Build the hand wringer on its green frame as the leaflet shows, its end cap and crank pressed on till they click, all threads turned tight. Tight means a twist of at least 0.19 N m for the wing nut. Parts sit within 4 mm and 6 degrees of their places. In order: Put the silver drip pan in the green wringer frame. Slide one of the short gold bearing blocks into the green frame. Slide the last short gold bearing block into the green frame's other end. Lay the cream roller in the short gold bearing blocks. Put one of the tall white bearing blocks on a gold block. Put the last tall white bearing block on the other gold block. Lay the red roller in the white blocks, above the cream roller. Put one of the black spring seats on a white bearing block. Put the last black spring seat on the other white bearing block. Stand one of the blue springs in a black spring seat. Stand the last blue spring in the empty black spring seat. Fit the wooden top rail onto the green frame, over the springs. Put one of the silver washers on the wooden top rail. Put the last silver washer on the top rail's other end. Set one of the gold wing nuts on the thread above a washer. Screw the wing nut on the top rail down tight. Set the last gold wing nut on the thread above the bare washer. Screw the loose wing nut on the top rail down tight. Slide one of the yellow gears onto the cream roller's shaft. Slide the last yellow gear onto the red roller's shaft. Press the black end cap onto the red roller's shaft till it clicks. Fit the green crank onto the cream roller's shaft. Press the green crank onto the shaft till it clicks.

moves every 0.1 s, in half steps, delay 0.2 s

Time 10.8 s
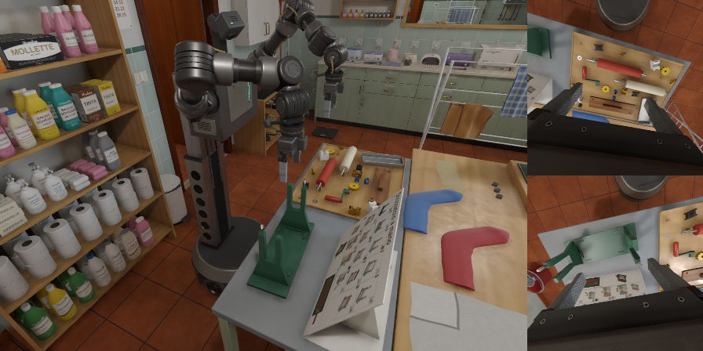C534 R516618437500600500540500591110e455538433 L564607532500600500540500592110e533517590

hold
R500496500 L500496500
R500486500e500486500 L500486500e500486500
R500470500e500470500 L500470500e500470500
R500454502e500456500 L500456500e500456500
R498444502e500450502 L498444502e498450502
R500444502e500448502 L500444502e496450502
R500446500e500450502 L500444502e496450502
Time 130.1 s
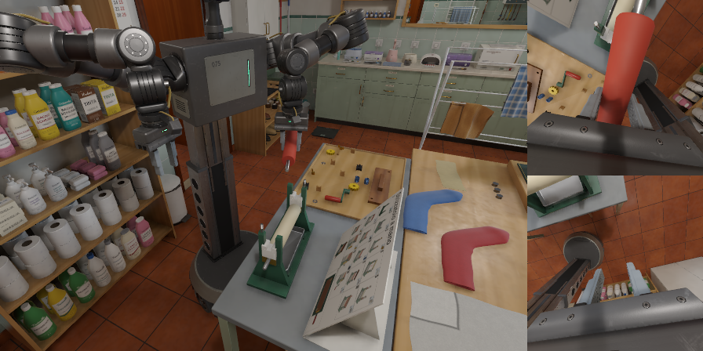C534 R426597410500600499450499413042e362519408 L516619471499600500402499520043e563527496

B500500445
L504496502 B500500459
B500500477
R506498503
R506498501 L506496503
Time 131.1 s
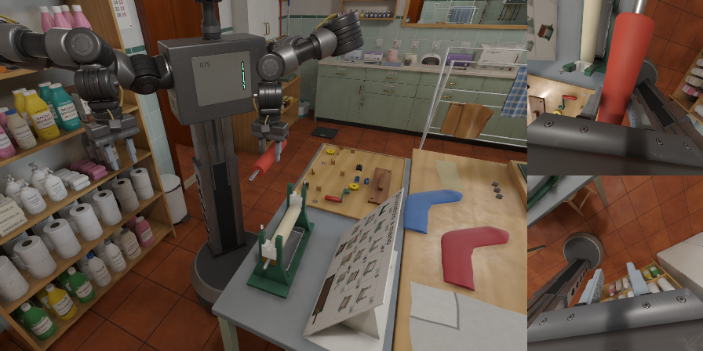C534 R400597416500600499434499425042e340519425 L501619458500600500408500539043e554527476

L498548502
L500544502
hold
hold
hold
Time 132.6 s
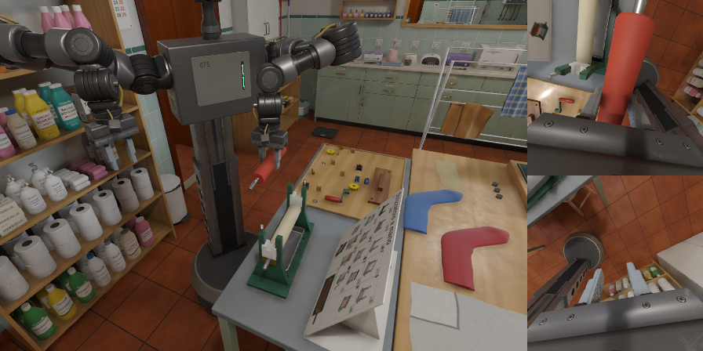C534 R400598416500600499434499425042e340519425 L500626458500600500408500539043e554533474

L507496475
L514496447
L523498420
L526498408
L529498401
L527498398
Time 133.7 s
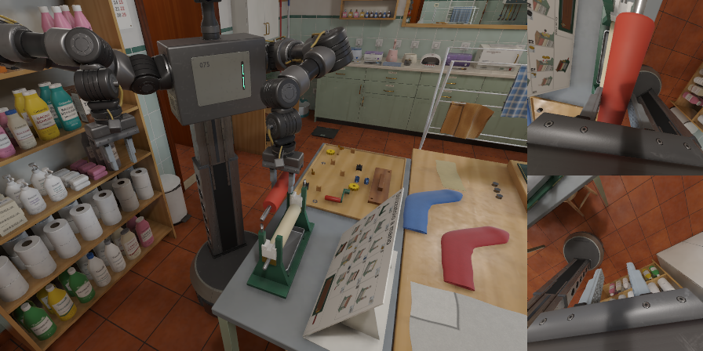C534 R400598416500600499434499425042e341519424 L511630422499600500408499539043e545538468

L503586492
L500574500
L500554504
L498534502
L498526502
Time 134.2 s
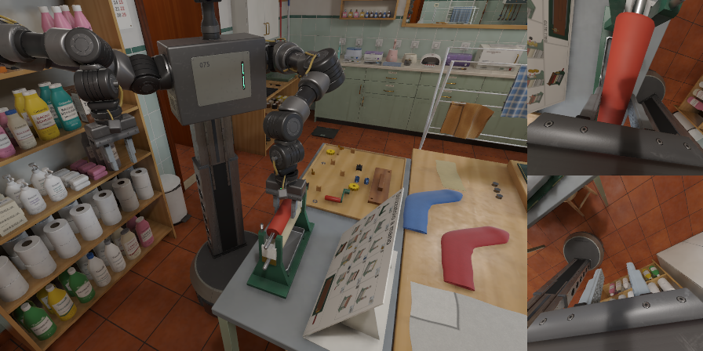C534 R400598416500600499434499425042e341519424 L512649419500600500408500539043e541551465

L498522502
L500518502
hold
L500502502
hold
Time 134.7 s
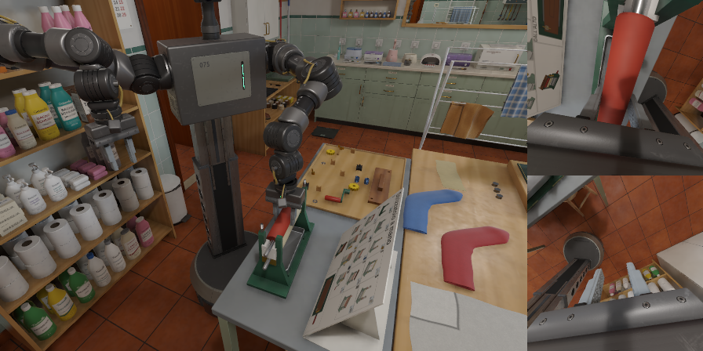C534 R400598416500600499434500425042e340519424 L511655419500600500408500539043e540555465

hold
L500502502500498500515
hold
hold
hold
L500486500
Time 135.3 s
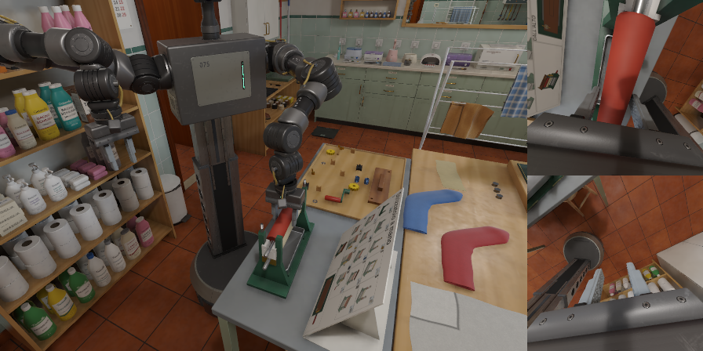C534 R400598416500600499434499425042e341519424 L511655419500600500407500538058e540556465

L500462500
L500430500
L500400500
L507384513
L521380530
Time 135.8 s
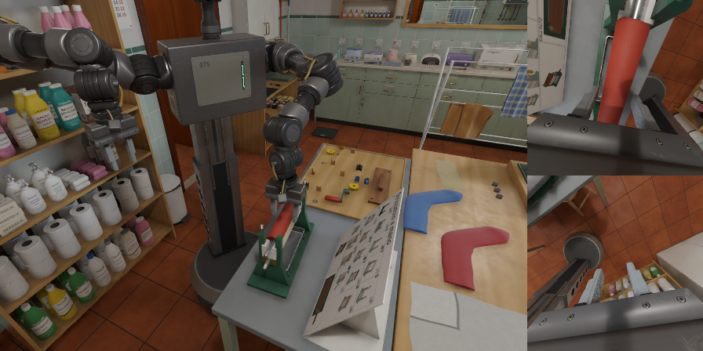C534 R400598416500600499434500425042e341519424 L511647419500600500407500538058e542548466

L541398561500496500500
L562422589500494500500
L578444613502492500500e612448581
L585454624502492500500e611454591
L569464602502492500500
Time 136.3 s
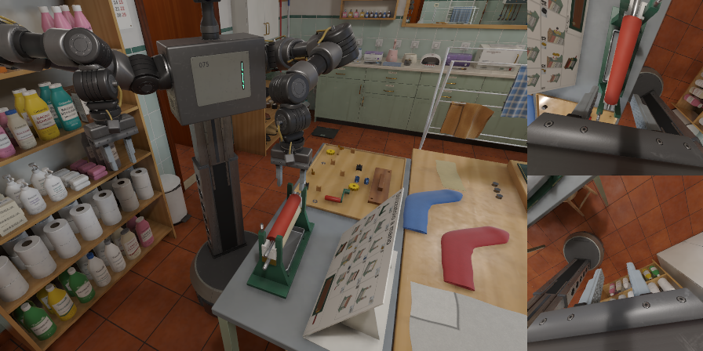C534 R400598416500600499434500425042e340519424 L520623432500600499407501536058e560531478

L536480556
hold
L498502500
hold
hold
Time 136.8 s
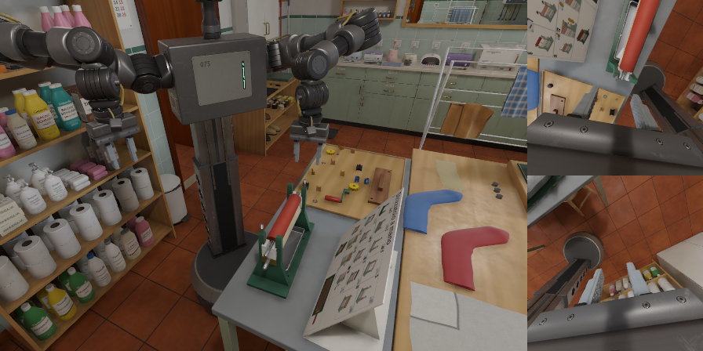C534 R400597417500600499434499425042e340519424 L531617448500600499405500532058e571526488

B500500506
B500500517
B500500530
R504500498 B500500542
L504502500 B500500553
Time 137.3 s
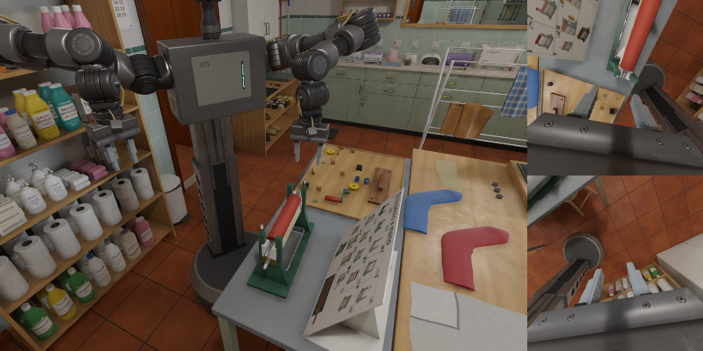C534 R403597415500600499436500423042e345519420 L533617450500600500404500529058e573526494

B500500563
R504498502 B500500569
B500500575
L500498504 B500500581
B500500581
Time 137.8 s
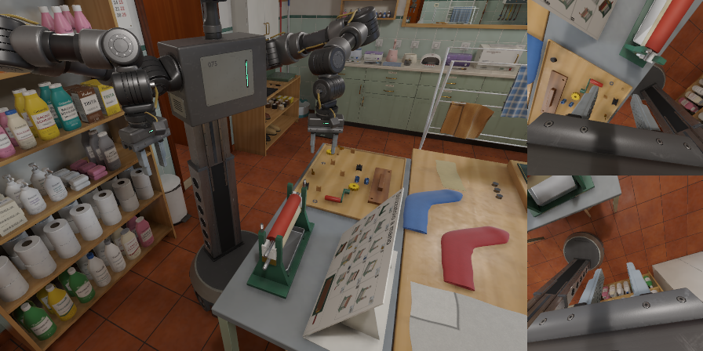C534 R431598409500600499454500411042e375518401 L550617471500600500400500508058e580526524

R502500500 B500500582
B500500580
B500500577
R498498502 B500500570
B500500561
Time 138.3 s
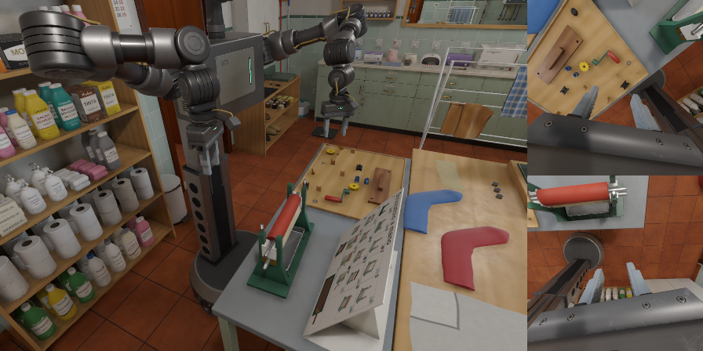C534 R469598411500600499481500402042e418518387 L565617504500600500402500479058e579526563

R496500500 B500500552
L498500498 B500500541
R496500498 L498500496 B500500529
R496500498 B500500517
R496500498 L498498496
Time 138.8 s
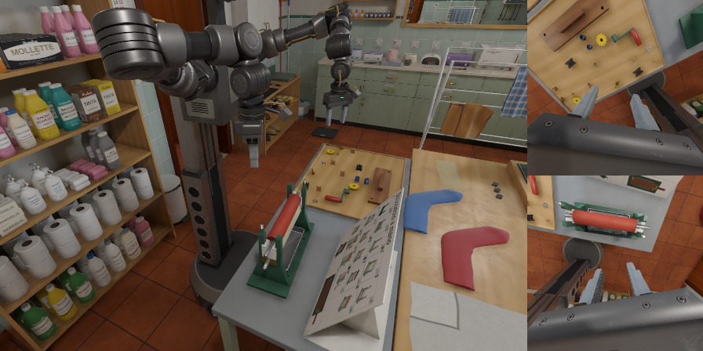C534 R493597418500600499500499400042e444518385 L570617528500600500408500461058e572526586

hold
hold
hold
hold
hold
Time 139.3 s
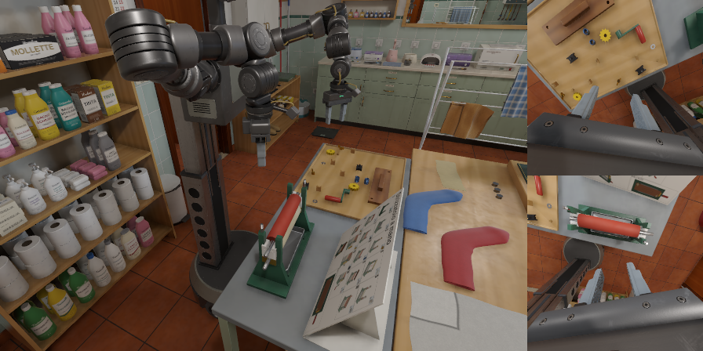C534 R495597419500600500502500400042e445519385 L569617530500600500409500459058e572526587

R525512515500490500497 L497486526500496500500e492474519
R551528530500480500500 L492472551500492500500e488458549
R578544555500470500497 L496462586500486500500e486456587
R594550577500464500497 L503462613500480502500e485470615
R600556596500460500497 L507464632500476502500e477478632
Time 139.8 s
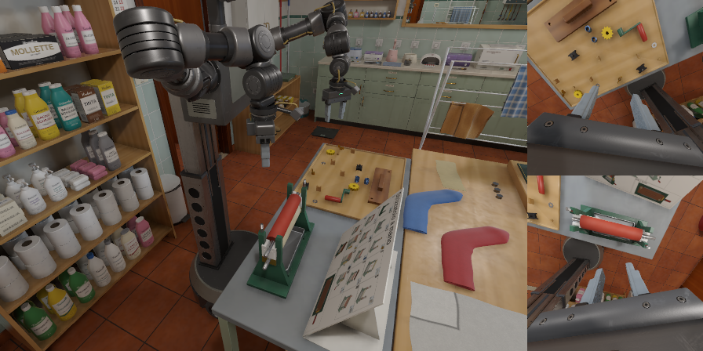C534 R500601422500600500510500401038e457516387 L568613536501600500410501456058e570520595

R597558605500458500497 L507464640500476500500
R584560610500460498497 L497468638500478500500e456484638
R576562613500460498497 L485466637500480500500e441476636
R565564618500460498497 L473470634502480500500e435484634
R561564623500460498500 L467472633502480500500e429502631
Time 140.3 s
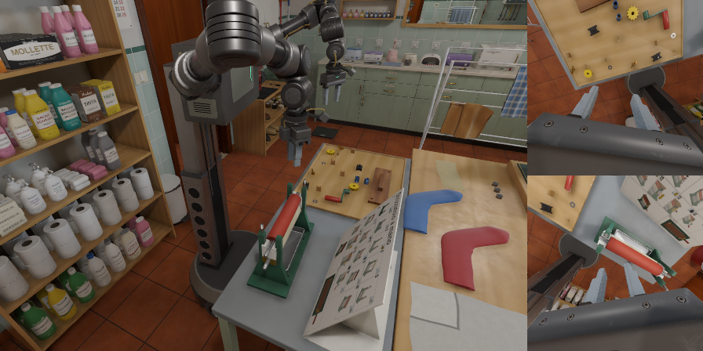C534 R523615445500600499542499409030e494518403 L569605567501600499420500440058e561515628

R552568629500460498500 L463476629502480502500e426514625
R546570630502458498500 L463478617500482502500e420508608
R534574629502456500500 L464482591500486500500e428506583
R520580625500456500500 L467486563502490500500
R505588621500454498500 L478492532
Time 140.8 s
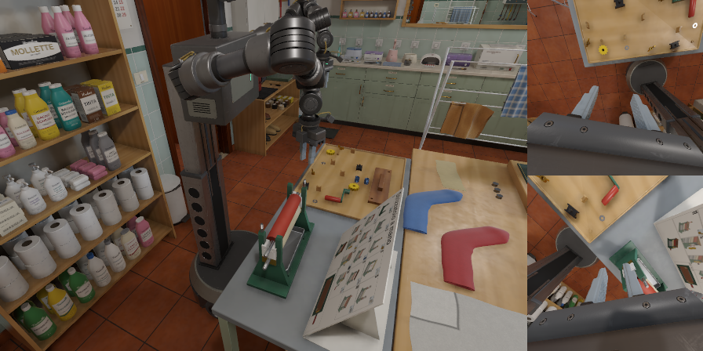C534 R536631475500600499569499428029e520530429 L561599597500600499430499428058e543517657

R499594615500454498500 L493496511
R504600611502454500500e543580618
R515604604500458500500e532588614 L502500500
R524604591500462498500e518606589 Le500500498
R526602575500470498500e505626563
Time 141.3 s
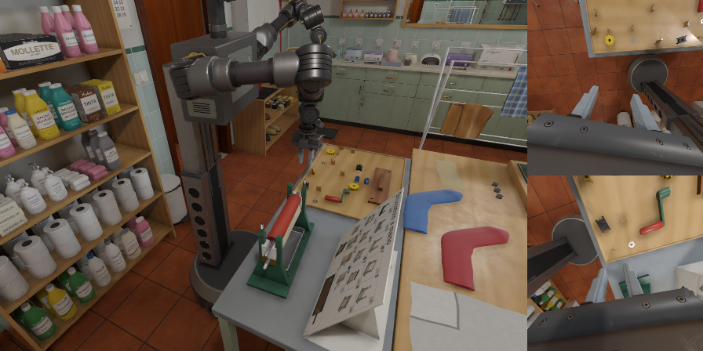C534 R538653503500600499591500458029e533549457 L558598603500600500432500426058e540518660

R521582547502480498500e498602538
R511564523e494574519
R505538507500496498500e495544509
hold
hold
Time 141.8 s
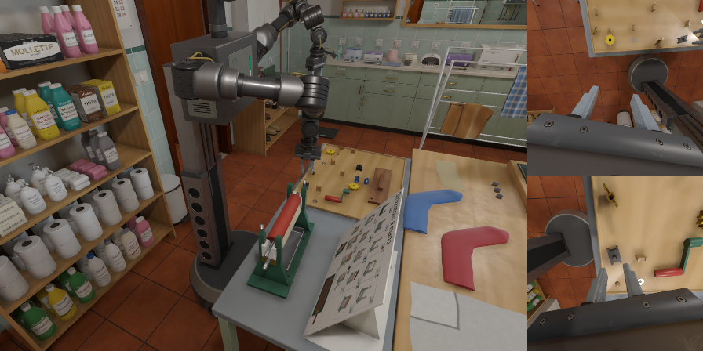C534 R542673516500600499597500476029e533570467 L558598603500600500432500426058e540518661

hold
hold
hold
hold
hold
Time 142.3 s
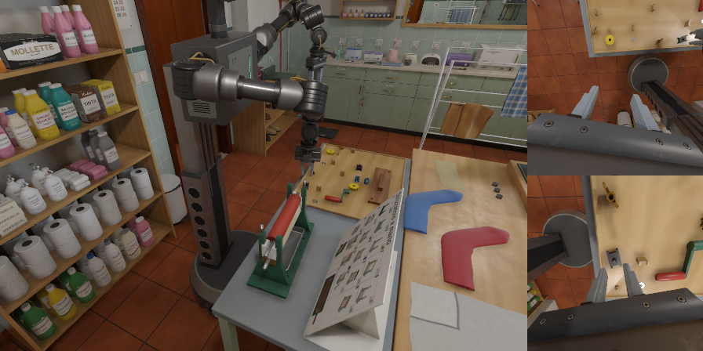C534 R542674516501600499597499476029e533571467 L558598603500600500432500426058e540518660

hold
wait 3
R498522498502498500500e495528493
R494546497502496502500e489554493
R492558497e487560494
R496550500
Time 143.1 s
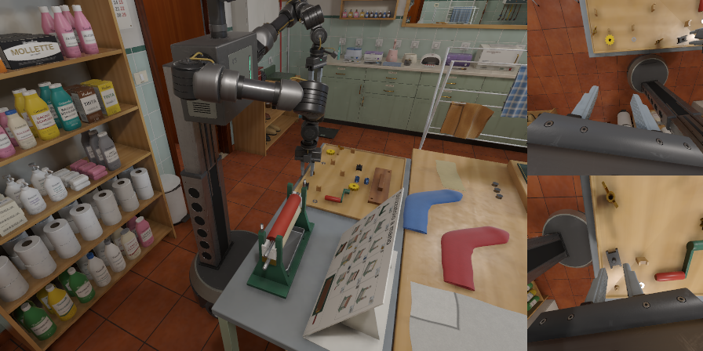C534 R542676516500600500597499477029e532575466 L558598603500600500432500426058e540518660

R498538500
R500528500
R500516500
hold
hold
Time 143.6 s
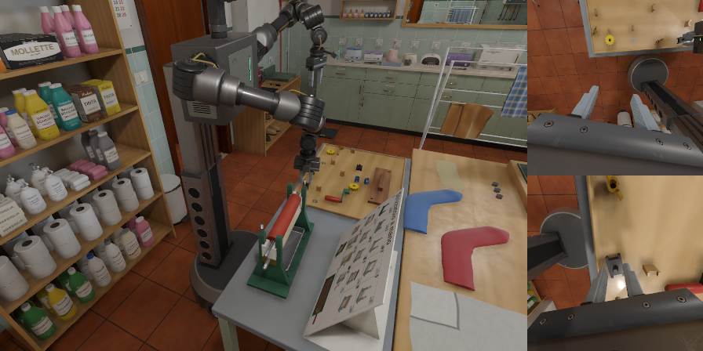C534 R541687516500600500597500478029e530583467 L558598603500600500432500426058e540518660

R500498498500500500471
hold
R500500500
hold
hold
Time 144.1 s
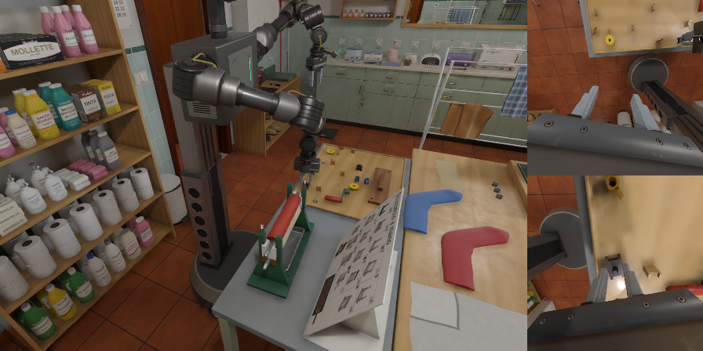C534 R542687516500600500597500478013e530583467 L558598603500600500432500426058e540518660

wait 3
R500470500
R501438492500502500500
R506412460500516500500
R512408425500530500500
R518406393500544500500
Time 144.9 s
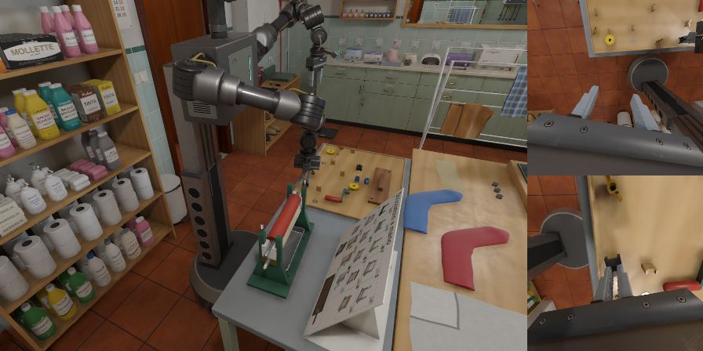C534 R542680515500600500597500477009e532576463 L558598603500600500432500426058e540518660

R520408379502550500500
R520410373500554502500
R522410372500556502500
R522412372500556502500
R520414371500554500500e450420406
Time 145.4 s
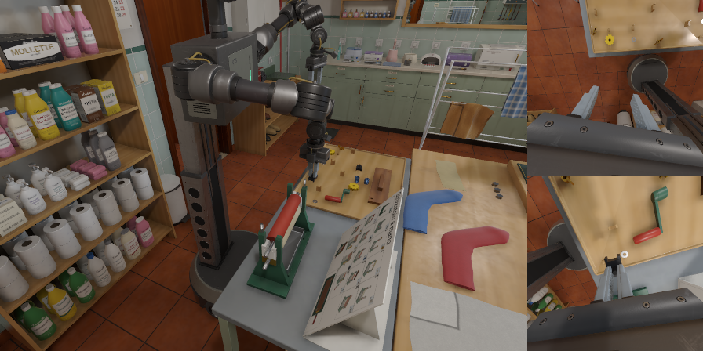C534 R546657489500600500582500442009e527560435 L558598603500600500432500426058e540518661

R520416371500554500500e449412420
R522416372500554500500
R523414368500556502500e441420435
R521418369500556502500e442430445
R522418374498554500500e445440454
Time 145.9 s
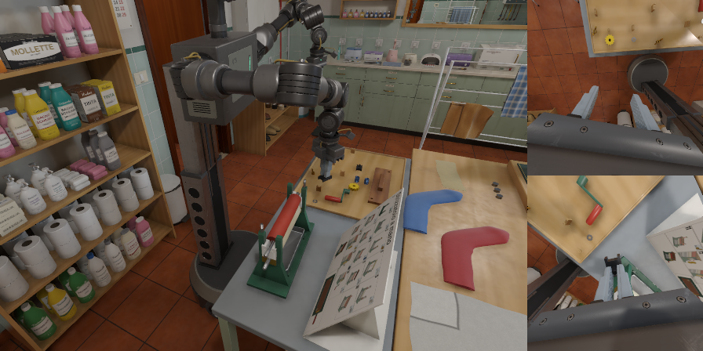C534 R552637458500600501547500412009e514541414 L558598603500600500432500426058e540518660

R519426385498550500500e452454462
R517442405500540500500e466456480 L500500500
R512456429500530500500e479460494
R508476461498516500500
hold
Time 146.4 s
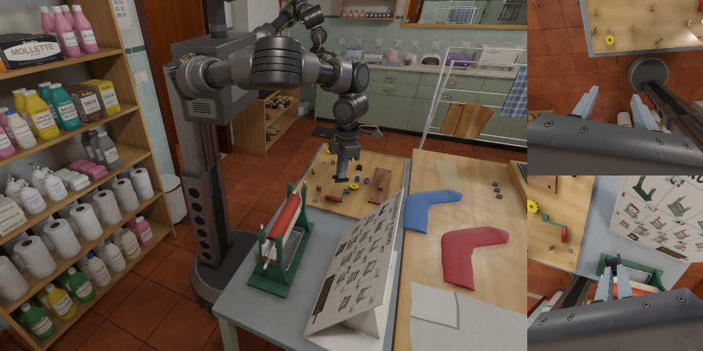C534 R556619431500600501509501400009e503529407 L558598603500600500432500426058e540518660

hold
R500500502500500500500
hold
B500500497
B500500485
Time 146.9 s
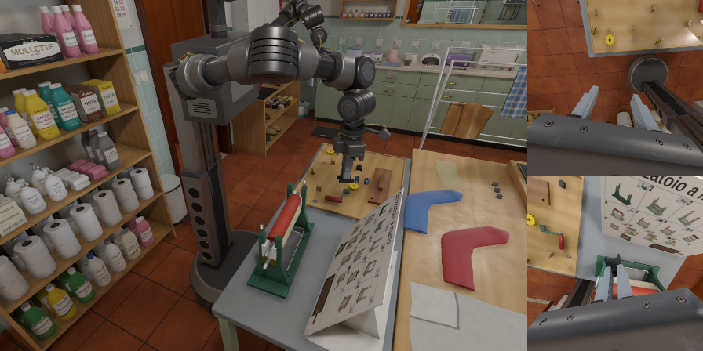C534 R557617428500600500504500400009e503528407 L558598603500600500432500426058e540518660

B500500468
R498500496 L500500496 B500500451
B500500440
R495502491 L499498492 B500500431
B500500426
